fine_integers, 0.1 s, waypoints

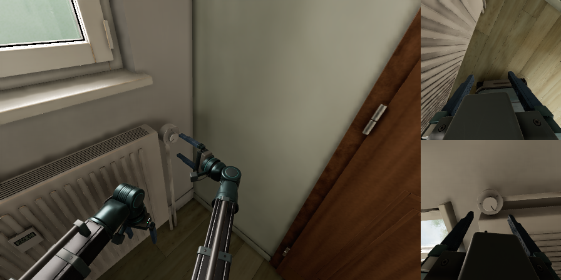R 794 -8 749, 53 85 0, -15 10 -98, 80. L 541 69 511, 0 0 -100, 0 -100 0, 80. Camera 251 -192 1207, 79 10 -60, 17 -98 5
79401,-848,74897,-14711,5676,-2991,8000,54097,6850,51075,-31404,-5,15,8000

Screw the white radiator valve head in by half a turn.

79428,-875,74852,-14852,5654,-2969,5800,54092,6835,50969,-31406,-4,1,8000
